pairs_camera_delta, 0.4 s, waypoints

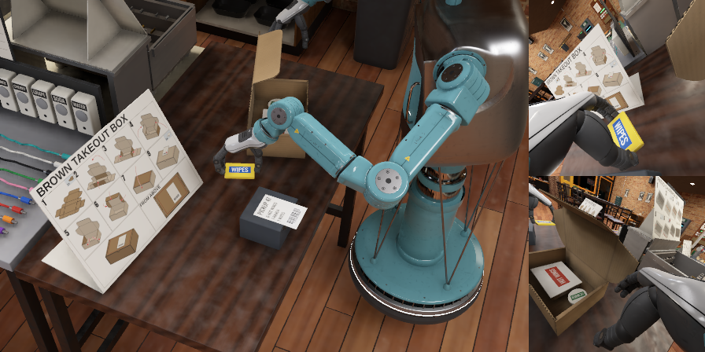R 77 -396 2021, 5 91 40, -98 13 -17, 78, tips 15 1 124, 22 93 126, 4 93 126. L -60 -20 1675, -2 71 70, 100 3 0, 70, tips 16 -6 125, 20 -91 126, 4 -91 125. Base. Camera 2078, 2 -71 -71

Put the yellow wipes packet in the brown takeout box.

R: position x=-80 y=-52 z=+8 rotation rx=-11.5 ry=-10.3 rz=-5.6 grip=+6 thumb thumb_x=+0 thumb_y=-3 thumb_z=+0 index index_x=+0 index_y=+3 index_z=+0 middle middle_x=+0 middle_y=+2 middle_z=+0 | L: position x=+95 y=-38 z=+42 rotation rx=+0.3 ry=+1.0 rz=+0.5 grip=-15 thumb thumb_x=+0 thumb_y=-13 thumb_z=+0 index index_x=+0 index_y=+8 index_z=+0 middle middle_x=+0 middle_y=+5 middle_z=+0 | base forward=+0 left=+0 turn_left=+0.0
